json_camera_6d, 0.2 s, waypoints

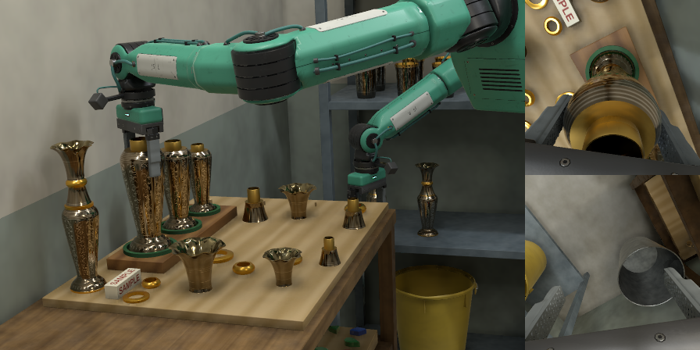R 280 107 2209, 6 97 24, -67 21 -71, 110. L -235 -17 1640, 5 97 24, -56 -17 81, 87. Base. Camera 1394, -6 -97 -24
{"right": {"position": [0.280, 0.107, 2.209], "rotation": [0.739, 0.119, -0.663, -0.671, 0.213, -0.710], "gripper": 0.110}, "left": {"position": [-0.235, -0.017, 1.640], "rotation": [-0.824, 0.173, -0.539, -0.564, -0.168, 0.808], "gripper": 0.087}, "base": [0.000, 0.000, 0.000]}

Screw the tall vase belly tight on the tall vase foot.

{"right": {"position": [0.279, 0.107, 2.208], "rotation": [0.739, 0.118, -0.663, -0.671, 0.215, -0.710], "gripper": 0.110}, "left": {"position": [-0.234, -0.007, 1.642], "rotation": [-0.848, 0.167, -0.504, -0.528, -0.174, 0.831], "gripper": 0.078}, "base": [0.000, 0.000, 0.000]}
